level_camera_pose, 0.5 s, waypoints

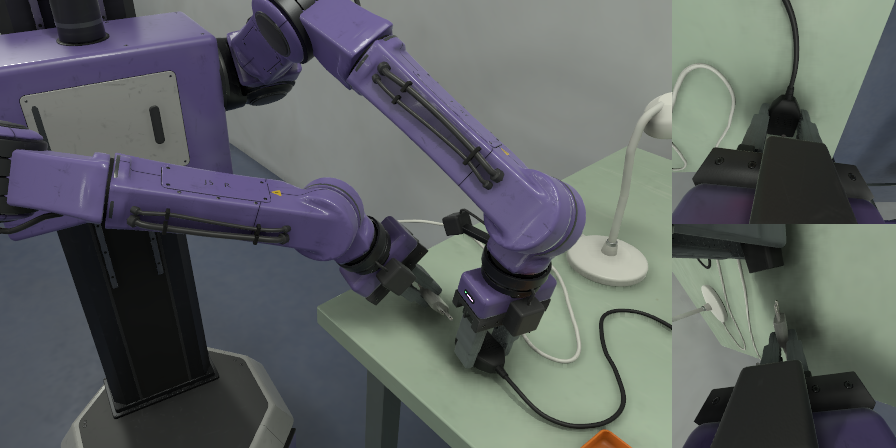R 114 508 597, 63 73 27, -68 68 -28, 13. L 173 513 497, -8 99 12, -92 -3 -39, 41. Camera 536, -1 56 83, 100 1 0
R529627399563573527432568472013 L543628374492599512408497461041

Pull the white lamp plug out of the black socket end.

R528629400562574526432567471000 L543630374495599513408500461001
